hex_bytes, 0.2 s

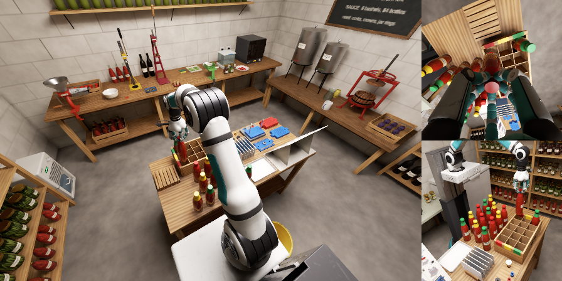R -187 653 656, 0 100 0, 70 0 72, 21, tips 0 -18 146, 17 -5 146, 11 15 146, -11 15 146, -17 -5 146. Base. Camera 1010, 0 72 70, 100 0 0

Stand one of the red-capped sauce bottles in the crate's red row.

80F80C91A7D77FA800F6E800800800800800800800800800800800800800800800800800800
